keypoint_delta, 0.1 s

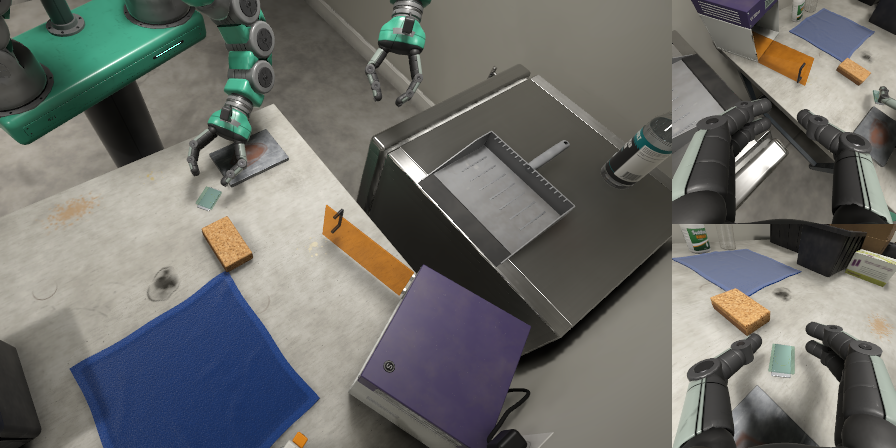R -209 729 540, -31 37 -88, -95 -20 25, 49, tips 0 -34 146, 12 32 147, -12 32 147. L 161 573 643, -14 62 -77, -98 0 19, 28, tips 0 23 146, 12 -22 147, -12 -22 146. Camera 804, 8 86 50, 100 -9 0

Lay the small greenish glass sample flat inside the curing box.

R499509502502501499493500502t500500500i500500500 L500500500496500501504500499t500500500i500500500m500499500
